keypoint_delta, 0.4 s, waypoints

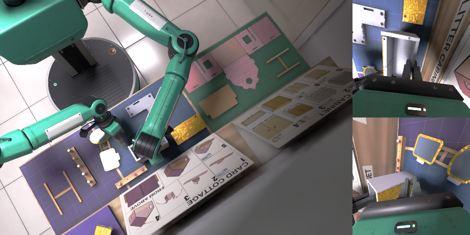R -226 1208 141, 35 76 -55, -67 62 42, 10. L -97 1164 103, 0 100 0, 53 0 -85, 5. Base. Camera 1288, 0 98 20, 100 0 0

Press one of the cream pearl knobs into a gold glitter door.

R514512533495483481530475483 L500500500497500505503500496 B500500500
